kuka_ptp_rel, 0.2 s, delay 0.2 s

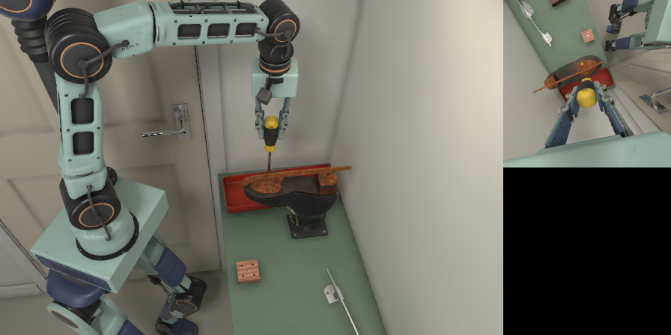R joints -49 8 -6 94 1 79 114, 341 300 1197, -1 0 -100, -95 -33 1, 32. Torso joints 388. Base. Camera 542 -382 1891, -22 61 -76, 94 34 0

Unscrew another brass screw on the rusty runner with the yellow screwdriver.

PTP_REL {A1 0.08, A2 -0.01, A3 -0.02, A4 0.50, A5 0.01, A6 -0.50, A7 -0.10}
GRIP(0.0)
